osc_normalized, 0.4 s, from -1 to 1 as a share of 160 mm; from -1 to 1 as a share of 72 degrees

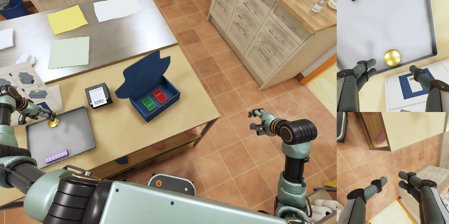R 482 -270 1102, 48 13 -87, 81 32 50, 24, tips 0 -21 145, 12 20 147, -12 20 146. L 331 755 969, 0 0 -100, -21 98 0, 72, tips 0 45 145, 12 -44 147, -12 -44 147. Base. Camera 143 62 1780, 40 7 -91, 20 -98 2

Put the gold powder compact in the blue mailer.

[0.000, 0.000, 0.000, 0.000, 0.000, 0.000, 0.61, 0.000, 0.000, 0.000, 0.000, 0.000, 0.000, 0.000, 0.000, 0.000, -0.073, 0.044, -0.325, -0.004, -0.009, 0.001, -0.15, 0.000, 0.000, 0.000, 0.000, 0.000, 0.000, 0.000, 0.000, 0.000, 0.000, 0.000, 0.000]
